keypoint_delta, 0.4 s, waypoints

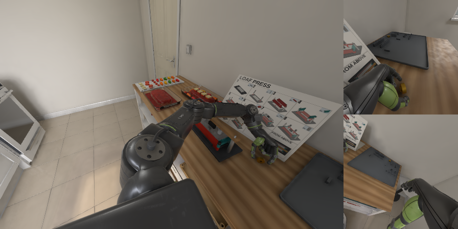R 338 134 -272, 0 100 0, 94 0 33, 96, tips 15 -12 123, 21 106 124, 4 106 125, -12 107 122, -28 104 102. L 409 478 294, -28 79 -55, -90 -2 44, 29, tips 15 -16 124, 15 -77 125, 6 -43 74, -10 -40 66, -21 -39 60. Base. Head 71 37. Camera 499, 0 61 80, 100 0 0

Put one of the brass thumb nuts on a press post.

R500500500500500500500500500t500500500i500500500m500500500r500500500l500500500 L475473450552549594544548598t500500500i500500500m500500499r500500500l500500499 B500500500
